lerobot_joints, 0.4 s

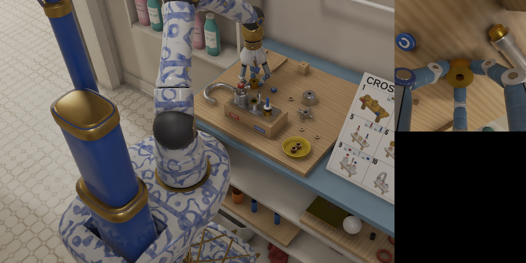R joints -35 41 -33 99 28 49 -113, 533 93 785, 0 0 -100, -22 98 0, 31, tips 0 -24 147, 20 11 147, -21 12 147. Torso joints 432. Base. Camera -485 -652 1799, 49 52 -70, 65 -76 -10
{"j1.pos": -35.4, "j2.pos": 41.1, "j3.pos": -33.0, "j4.pos": 99.0, "j5.pos": 28.3, "j6.pos": 48.6, "j7.pos": -113.1, "grip.pos": 22, "thumb_x.pos": 0.0, "thumb_y.pos": -24.0, "thumb_z.pos": 147.0, "index_x.pos": 20.2, "index_y.pos": 11.3, "index_z.pos": 147.4, "middle_x.pos": -20.7, "middle_y.pos": 11.7, "middle_z.pos": 147.1, "t1.pos": 432.0, "forward.pos": 0.0, "left.pos": 0.0, "turn_left.pos": 0.0}

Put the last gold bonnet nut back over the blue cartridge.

{"j1.pos": -36.2, "j2.pos": 36.1, "j3.pos": -34.9, "j4.pos": 100.7, "j5.pos": 25.4, "j6.pos": 51.3, "j7.pos": -111.9, "grip.pos": 10, "thumb_x.pos": 0.0, "thumb_y.pos": -3.9, "thumb_z.pos": 137.0, "index_x.pos": -4.9, "index_y.pos": -2.7, "index_z.pos": 131.4, "middle_x.pos": 4.5, "middle_y.pos": -2.6, "middle_z.pos": 132.3, "t1.pos": 432.0, "forward.pos": 0.1, "left.pos": 0.0, "turn_left.pos": 0.0}
